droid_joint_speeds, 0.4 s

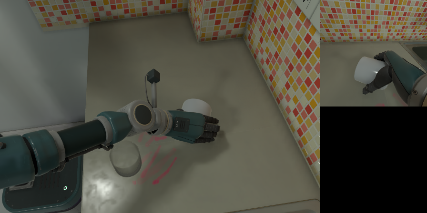R joints 76 45 -105 75 -150 22 -67, 722 -197 44, 31 48 -82, 90 -42 10, 96, tips 15 -12 123, 21 106 124, 3 106 125, -13 107 122, -28 104 102. Torso joints 746. Camera 595 -543 633, 5 57 -82, 99 -14 -3

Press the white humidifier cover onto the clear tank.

[0.02, -0.03, -0.03, -0.07, 0.06, -0.04, -0.04, 0.00, 0.000, 0.000, 0.000, 0.000, 0.000, 0.000, 0.000, 0.000, 0.000, 0.000, 0.000, 0.000, 0.000, 0.000, 0.000, 0.000]
